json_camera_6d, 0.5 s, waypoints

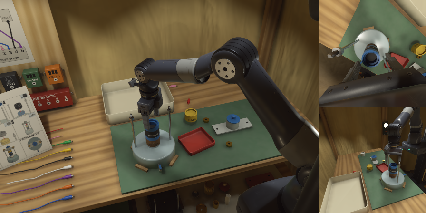R -31 49 1130, 5 77 64, 40 -60 69, 75. Base. Camera 1761, -5 -77 -64
{"arm": {"position": [-0.031, 0.049, 1.130], "rotation": [-0.914, -0.225, 0.338, 0.403, -0.603, 0.688], "gripper": 0.075}, "base": [0.000, 0.000, 0.000]}

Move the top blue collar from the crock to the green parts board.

{"arm": {"position": [-0.033, 0.069, 1.140], "rotation": [-0.914, -0.225, 0.338, 0.403, -0.600, 0.691], "gripper": 0.075}, "base": [0.000, 0.000, 0.000]}
